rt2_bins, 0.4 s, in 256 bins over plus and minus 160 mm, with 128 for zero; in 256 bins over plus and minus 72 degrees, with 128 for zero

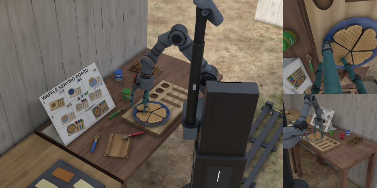R 222 440 56, -12 16 -98, 11 -98 -17, 83. Base. Camera -1511 322 1468, 79 5 -61, 7 -100 0

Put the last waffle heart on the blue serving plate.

0 128 128 128 128 128 128 67 128 128 128
